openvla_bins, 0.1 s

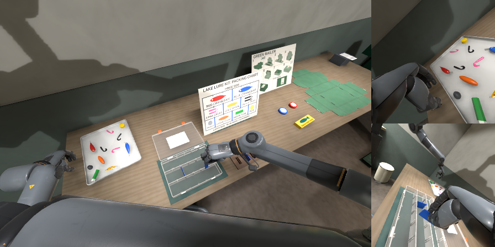R 103 175 622, -31 56 77, -95 -16 -26, 0, tips 17 40 122, 24 53 125, 6 54 124, -13 42 57. L -545 192 639, -2 55 83, 40 77 -50, 34, tips 17 -21 123, 26 -72 124, 6 -72 124, -13 -40 66. Base. Head 6 54. Camera 729, 0 -58 -81

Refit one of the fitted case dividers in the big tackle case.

115 123 132 131 127 104 0 128 128 128 128 128 128 128 128 128 128 128 128 128 128 128 128 128 128 91 128 128 128 128 128 128 128 128 128 128 128 128 128 128 128 128 128
